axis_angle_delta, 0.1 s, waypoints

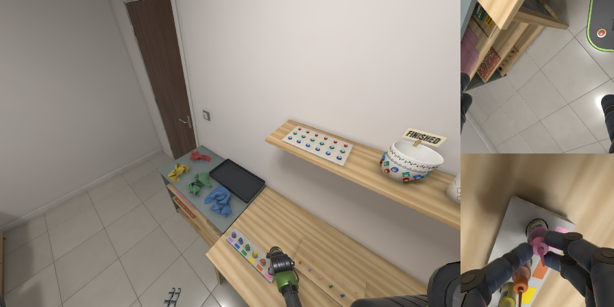R 338 -232 862, -8 2 -100, -96 26 9, 9, tips 0 -12 146, 12 15 147, -12 12 147. L 166 212 1011, 48 -5 -88, -87 8 -48, 126, tips 0 75 145, 12 -74 147, -12 -74 147. Base. Camera 114 -3 1845, 76 -3 -65, -4 -100 0

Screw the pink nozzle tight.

right position: -0.1 -0.1 -0.2; rotation: 0.00 0.00 -1.00 15.7; gripper: 0.6; thumb: 0.0 -0.1 0.0; index: 0.0 -0.1 -0.1; middle: 0.0 -0.7 0.0
left position: 0.0 0.0 0.0; rotation: -0.11 0.99 0.01 0.1
